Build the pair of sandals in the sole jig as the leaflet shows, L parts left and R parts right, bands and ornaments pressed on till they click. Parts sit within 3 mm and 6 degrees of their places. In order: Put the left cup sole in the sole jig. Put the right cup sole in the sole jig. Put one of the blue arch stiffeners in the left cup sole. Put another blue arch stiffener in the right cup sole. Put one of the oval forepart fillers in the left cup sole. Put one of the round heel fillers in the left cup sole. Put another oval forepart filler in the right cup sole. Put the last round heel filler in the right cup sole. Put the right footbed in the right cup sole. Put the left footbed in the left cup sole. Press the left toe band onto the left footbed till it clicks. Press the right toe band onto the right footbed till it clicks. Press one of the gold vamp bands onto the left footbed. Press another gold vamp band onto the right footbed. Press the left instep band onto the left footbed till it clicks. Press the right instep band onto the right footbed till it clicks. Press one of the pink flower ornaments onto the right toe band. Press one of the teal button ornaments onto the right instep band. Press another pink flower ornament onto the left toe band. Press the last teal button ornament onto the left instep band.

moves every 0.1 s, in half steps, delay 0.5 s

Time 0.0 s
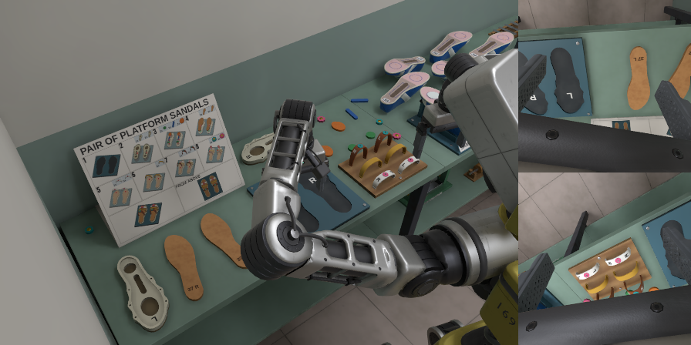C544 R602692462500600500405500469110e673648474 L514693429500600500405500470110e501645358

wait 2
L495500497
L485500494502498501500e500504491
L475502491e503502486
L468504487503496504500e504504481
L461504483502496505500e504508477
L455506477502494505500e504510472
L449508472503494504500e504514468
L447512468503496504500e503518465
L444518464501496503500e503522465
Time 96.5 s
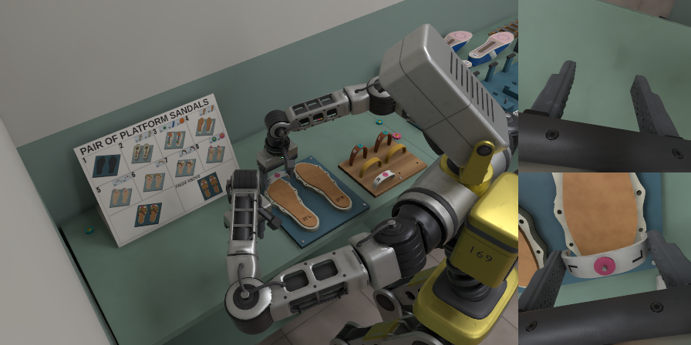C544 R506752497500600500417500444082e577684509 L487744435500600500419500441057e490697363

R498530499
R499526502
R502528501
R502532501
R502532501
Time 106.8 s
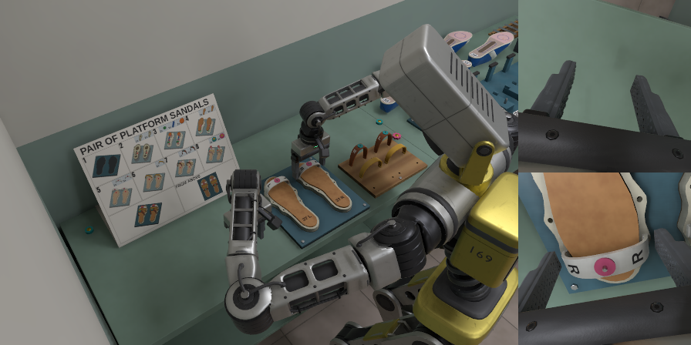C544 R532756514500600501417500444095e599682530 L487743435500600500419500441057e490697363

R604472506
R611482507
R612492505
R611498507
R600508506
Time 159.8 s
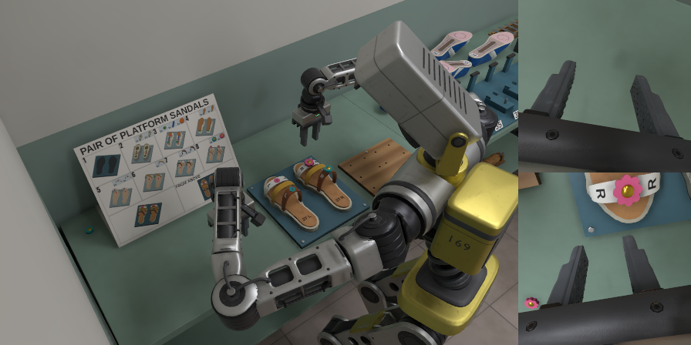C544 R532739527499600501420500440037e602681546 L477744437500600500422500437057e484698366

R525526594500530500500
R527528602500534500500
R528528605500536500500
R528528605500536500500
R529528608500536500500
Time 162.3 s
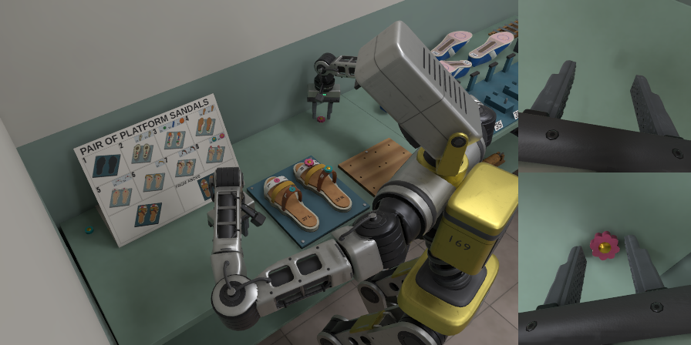C544 R549764588500600500400500505041e606695546 L477743437500600500422500437057e484698366

hold
R500500500500500500460
hold
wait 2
R500490500
R500474500
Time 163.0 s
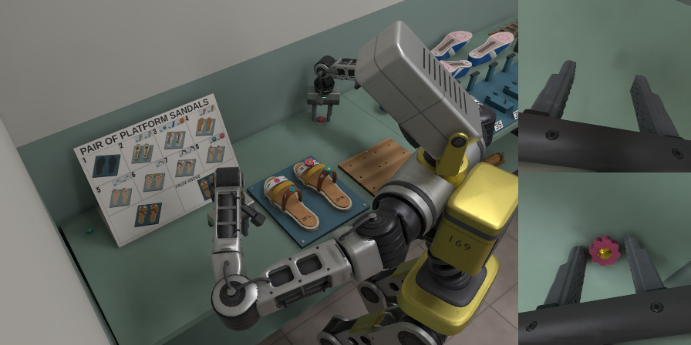C544 R549765588500600500400500505036e606695546 L477744437500600500422500437057e484698366

R494460485
R482456458500496500500
R467460431500494500500
R458470408498492499500e499476502
R451478395498492499500
R449484391500490500500
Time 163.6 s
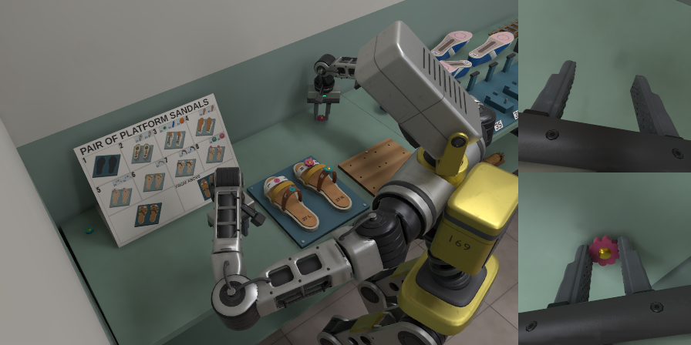C544 R549762588500600500400500506027e607692547 L477744437500600500422500437057e484698366

R449488391500490500500
R450488392500492500500
R451486390497492501500
R450486389497490501500
R449486391500490500500
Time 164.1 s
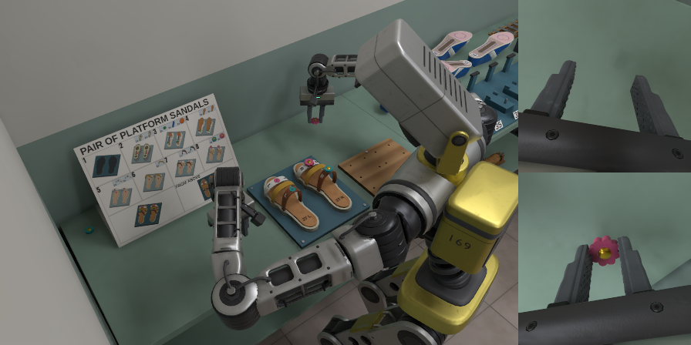C544 R538753566500600501400500499027e607687547 L477743437500600500422500437057e484697365

R449486391500490500500
R450486392500492500500
R450486392500492500500e433488460
R452488397500490500500
R456488407499492502500
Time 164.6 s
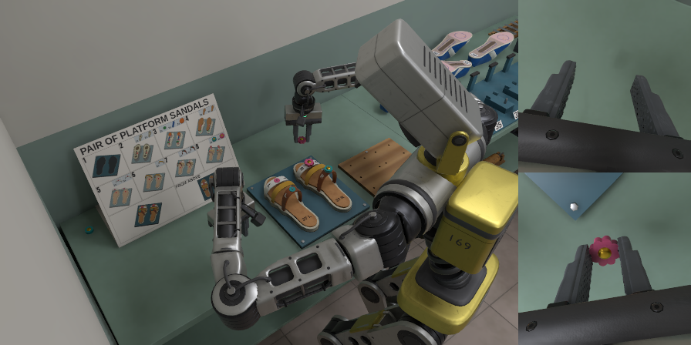C544 R525749536500600500400500490027e594686543 L477743437500600500422500437057e484697366

R463490422499494502500
R474494444
R485496466498496499500
hold
hold
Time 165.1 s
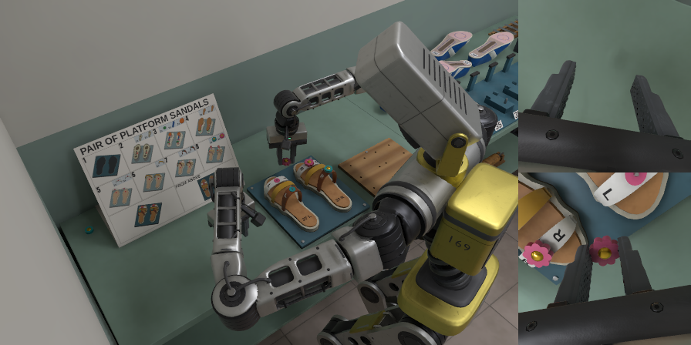C544 R511746508500600501402500482027e577684532 L477744437500600500422500437057e484698366

hold
hold
hold
hold
hold
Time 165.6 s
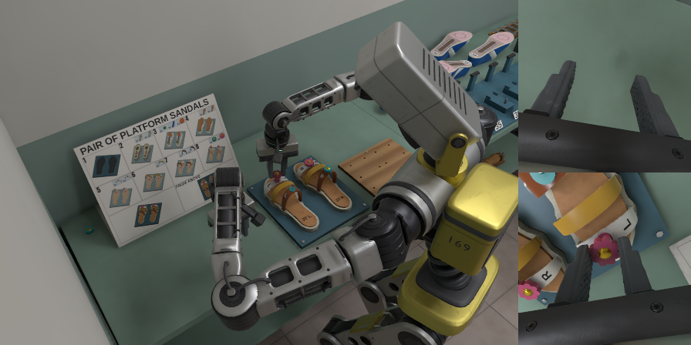C544 R506744497500600500402500479027e572684527 L477743437500600500422500437057e484698366

R499512502
R499522502
R500526500502500501500
R498522499
R500522500
R500520500
R502522501
R499518502
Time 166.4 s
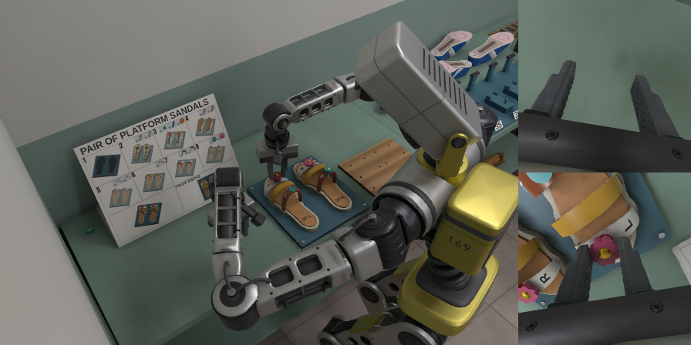C544 R506748497500600500402500479027e572686527 L477744437500600500422500437057e484698366

R499512502
R499506502
hold
hold
R500500500
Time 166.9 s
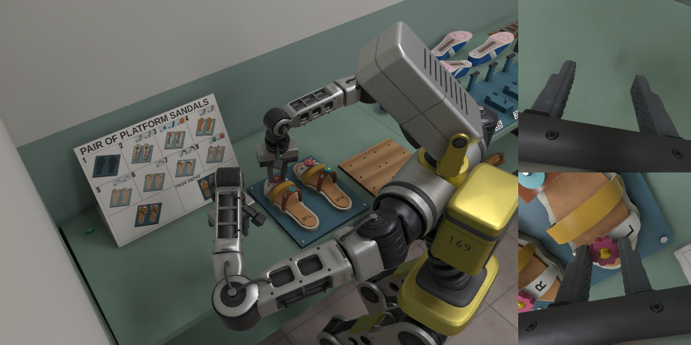C544 R506750497500600501402500479027e572687527 L477743437500600500422500437057e484698366

hold
hold
hold
R500500500500500500513
hold
hold
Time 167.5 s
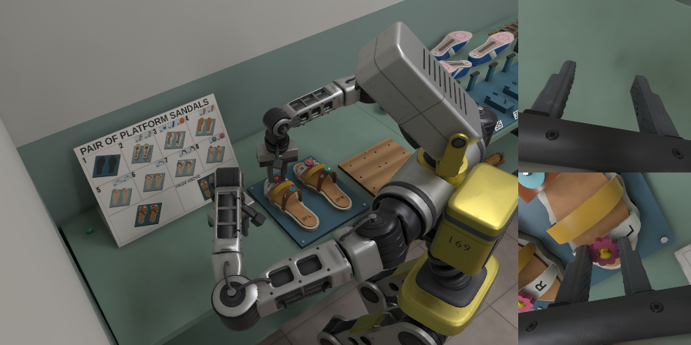C544 R506750497500600501402500479027e572687527 L477743437500600500422500437057e484698366

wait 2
R500486500 L500486500
R500470500 L500468500
R501452503 L497446496
R499442502 L495434493
R500446500 L487444486
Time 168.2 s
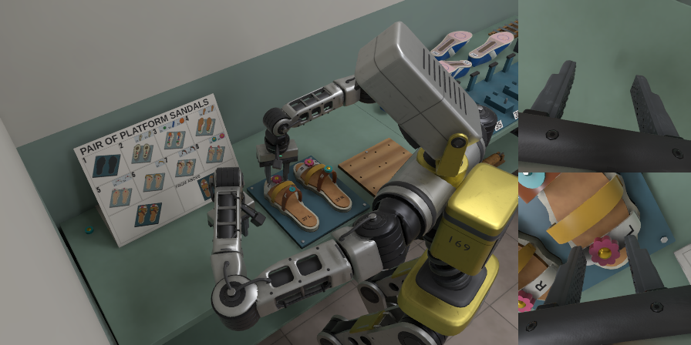C544 R506750497500600501402500479040e572687527 L477743437500600500422500437057e484698366

R501460498 L482468479
R500478500 L485486482
hold
hold
hold
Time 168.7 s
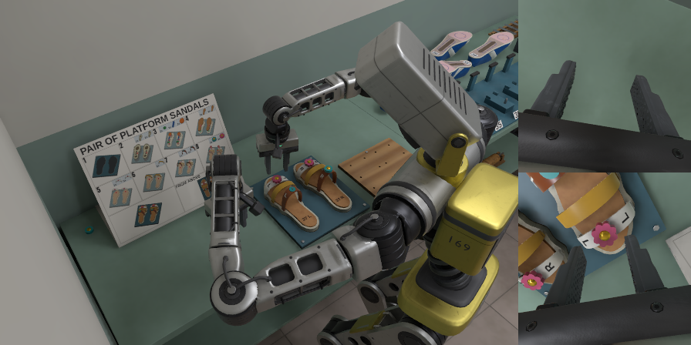C544 R506738497500600501402500479040e572681527 L476730435500600500422500437057e483694366

hold
R500500500 B500500498
B500500493
B500500486
B500500480
B500500474
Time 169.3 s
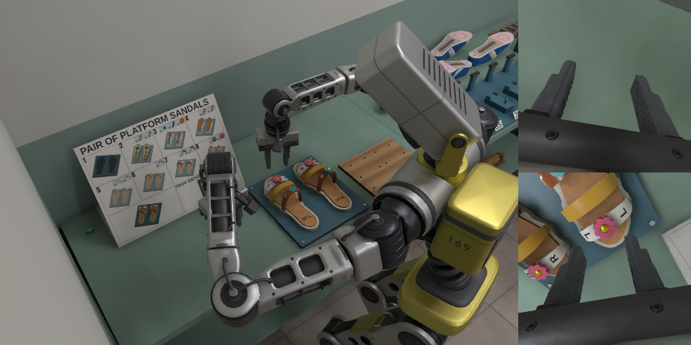C544 R506735497500600501402500479040e572679527 L474729433500600500422500437057e483693364

R502500501 L499500502 B500500469
B500500463
B500500457
B500500452
B500500447
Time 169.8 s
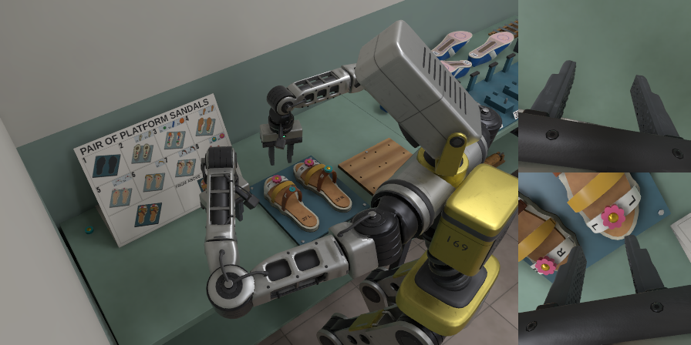C544 R511735503500600501401500484040e578679528 L474729440500600500419500442057e480693371

L502500501 B500500443
R502500501 B500500438
B500500434
R502500501500502500500 B500500430
B500500426
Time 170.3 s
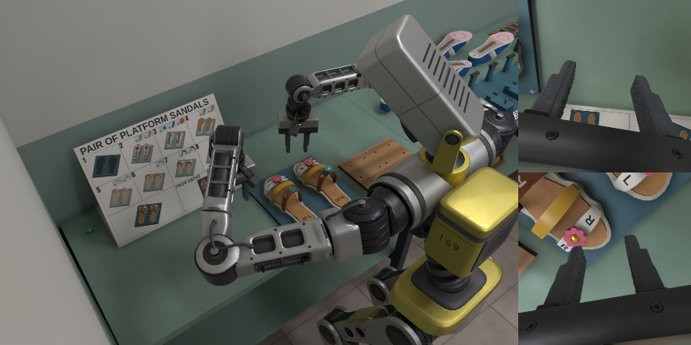C544 R525735516500600501400500501040e596679530 L479729461500600500410500456057e473693392

B500500423
B500500421
B500500419
B500500417
B500500416
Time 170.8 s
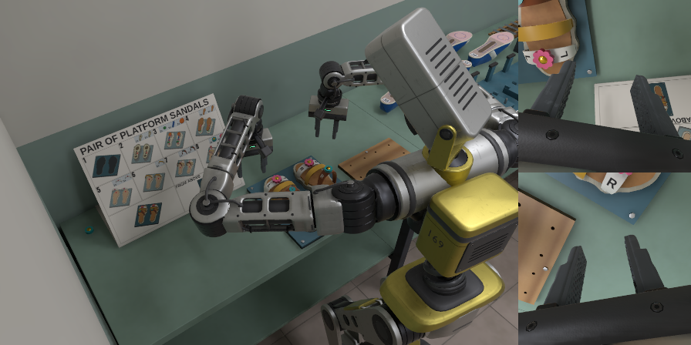C544 R551735532500600501404500527040e623679528 L492729490500600500402500480057e469693425

L502500501 B500500415
B500500414
B500500414
B500500414
R500500500 B500500415
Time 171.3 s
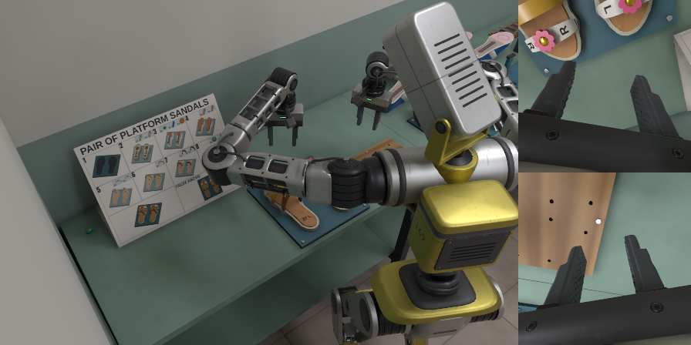C544 R586735541500600501416500555040e653679515 L517729519500600500401500511057e475693464

B500500416
B500500418
B500500421
B500500423
B500500426
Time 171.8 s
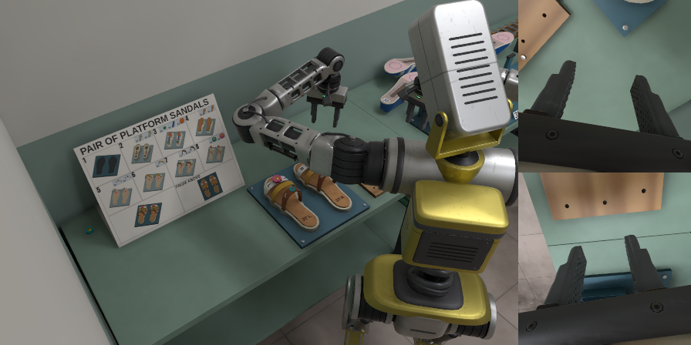C544 R623735539500600500438500579040e679679493 L551729540500600500409500542057e494693502

B500500429
B500500433
L497500501 B500500437
B500500442
R499500502 B500500446
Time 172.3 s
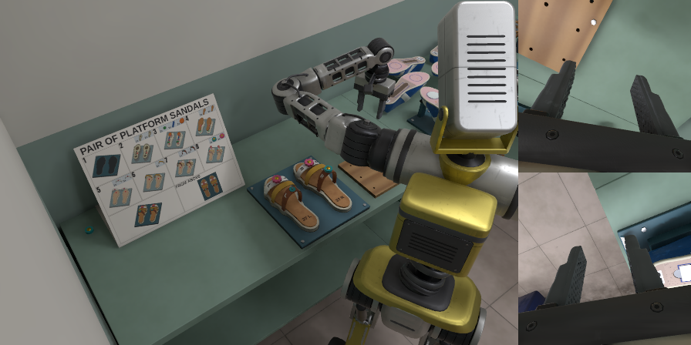C544 R656735527500600500464500593040e696679466 L587729549500600500425500567057e521693529

B500500451
B500500456
B500500462
B500500467
B500500473
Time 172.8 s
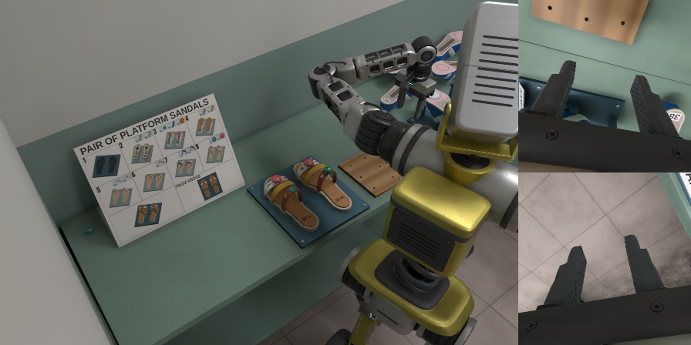C544 R678735511501600500487500599040e703679443 L616729548500600500443500582057e547693544

B500500479
R497500501 B500500486
R497500501500498500500 L497500501 B500500492
R499500502 B499500498
B492500505
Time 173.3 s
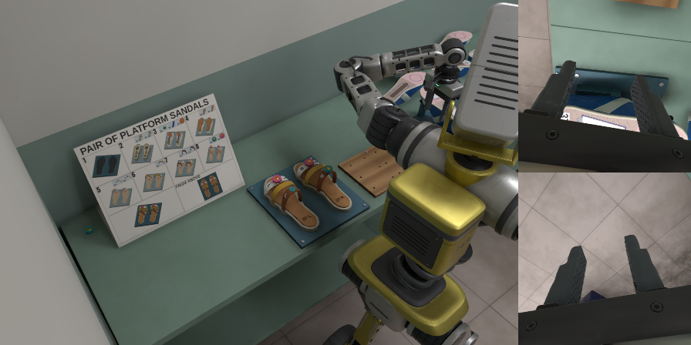C544 R689735499501600500501500600040e704679428 L633729545500600500455500589057e564693550

B482500513
B470499521
B459499529
R498498499 L497498498 B450499536
R497498501 L496498500 B443498541
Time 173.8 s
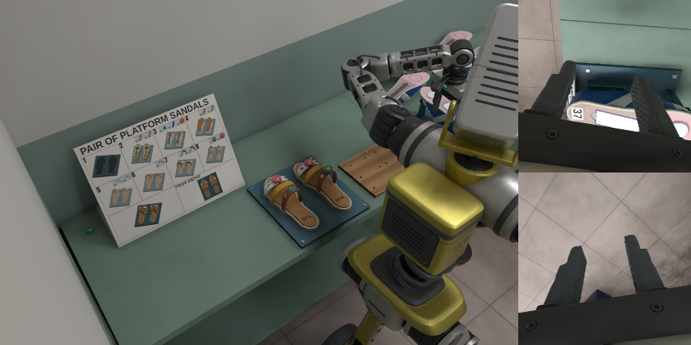C544 R690735497500600500502500600040e703679426 L635729543500600500457500590057e566693550

B437497545
B434497547
B434497547
B435497546
B439497545
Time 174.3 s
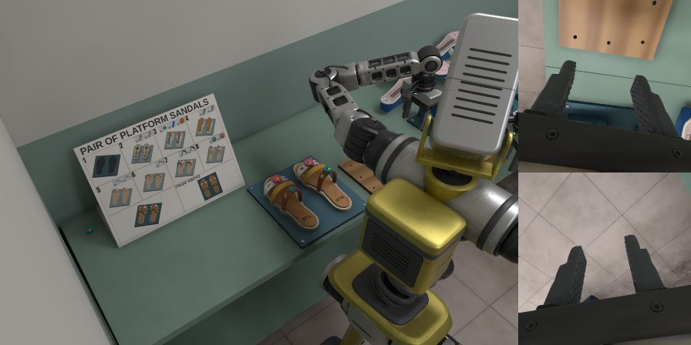C544 R663735493500600500491500600040e684679424 L603729533500600500447500585057e533693531

B444498541
B451498535
B460499529
B470499522
R502502501 L503502502 B481500514
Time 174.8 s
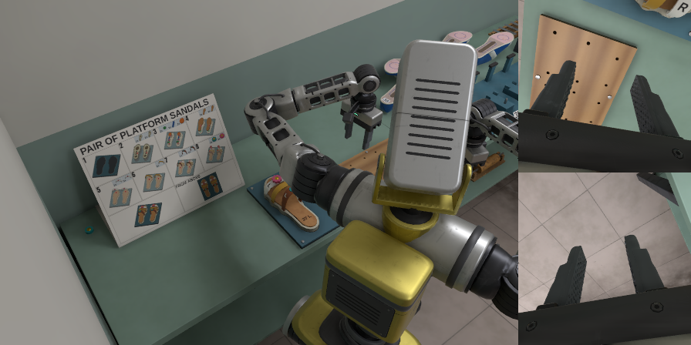C544 R623735480501600500473500596040e656679416 L557728508500600500433500574057e489693495

R503502499 B493500507
B503500510
B511500524
R498500503 B516501542
R496500503 L497500501 B520501556
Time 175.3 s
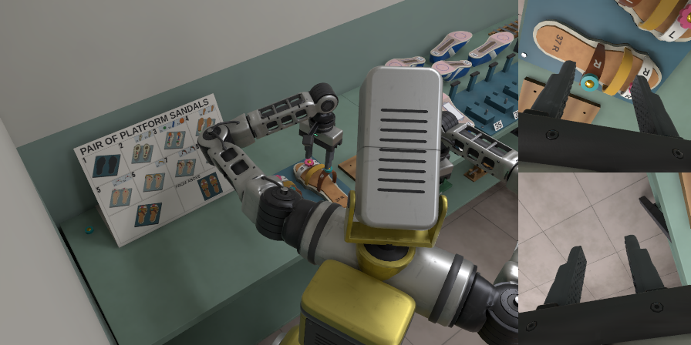C544 R602735469501600500464500593040e641679409 L533728491500600500426500567057e467693471

L497500501 B523502564
B524502565
B522501559
B518501549
B512500534
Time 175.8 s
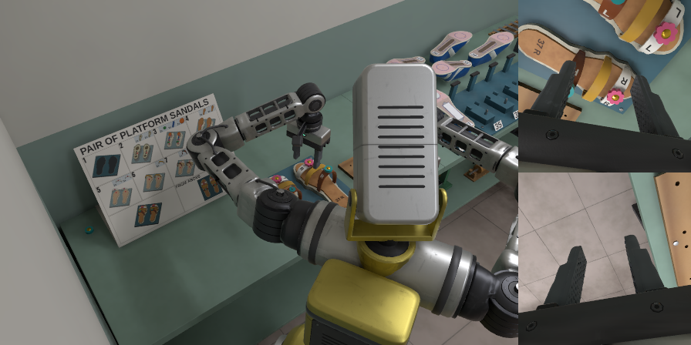C544 R593735481500600500453500588040e639679425 L522729495500600500419500558057e459693467

B505500516
R503500499 L503500499
hold
hold
R500500500
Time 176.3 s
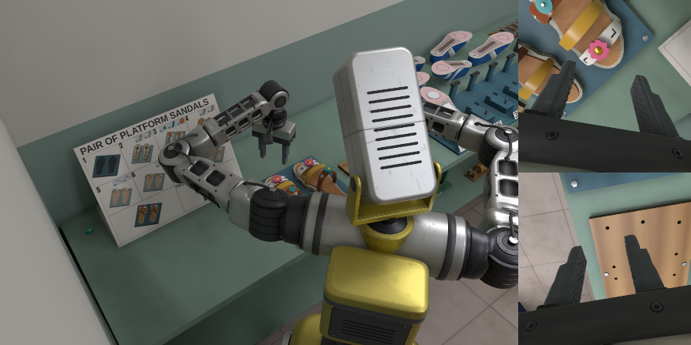C544 R574735498500600500437500577040e630679453 L502729498500600500409500541057e445693457

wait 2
R508494511 L484500491500490500540
R518488526 L465500480500476500540
R525482537 L442500468500462500536
R530480544 L425498458501450498500
R526482540 L413498451503442499500
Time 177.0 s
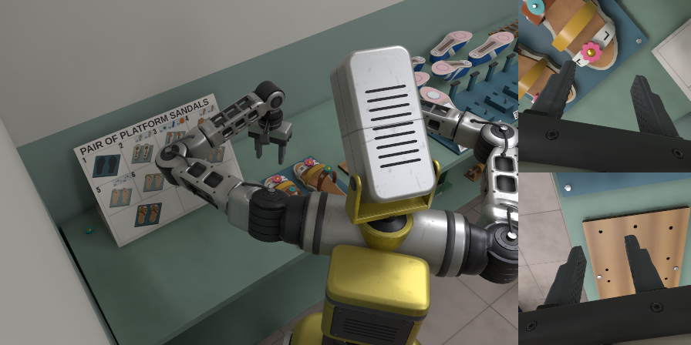C544 R574735498500600500436500577040e630679453 L501729497500600500408500540057e445693457

R518488529500500500500 L408498448502438501500
R512494516 L406498447500436500500
L406500447500436500500
L406500447500436500500
L404498446500436500500e496454392
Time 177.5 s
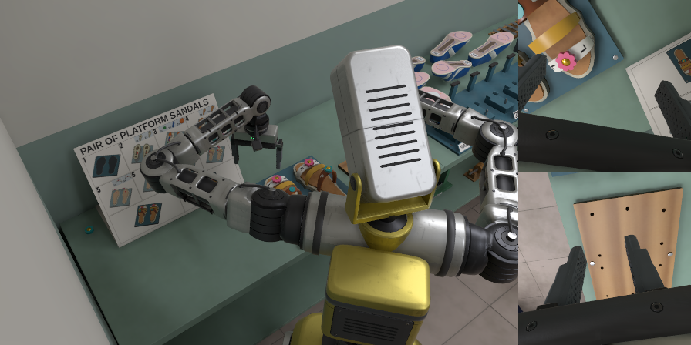C544 R579731506500600500436500577040e628678453 L488728490500600501400500509110e433688440

L404498446502436501500e505464397
L404498446501436503500
L406498447499438502500
L406500447500438500500
L404500446501436503500
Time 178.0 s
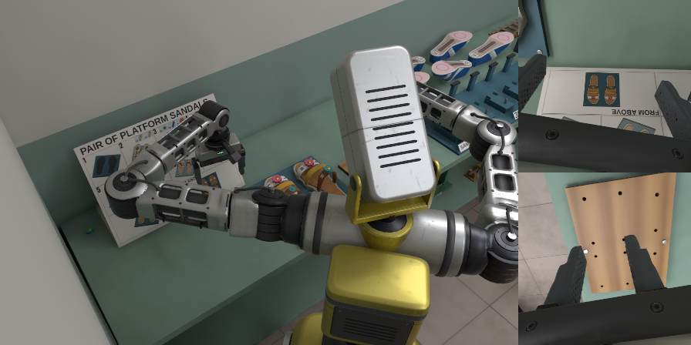C544 R581730509500600500436500577040e627678454 L462728476499600502413500451110e426674410

L404498446501436503500e520488445
L406498447499438502500
L406500447499438502500
L406502447499438502500
L407504450501438503500
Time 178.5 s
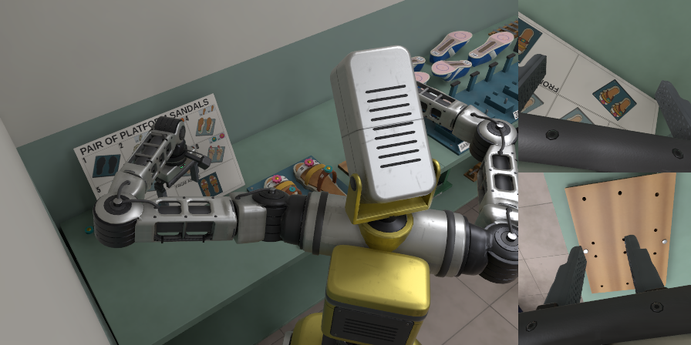C544 R581730509500600500436500577040e627678454 L436728461498600502456500410110e430667387

L409510454499442502500
L413518458499446502500
L421536469499454502500
L432554482499464502500
L450568499499480502500
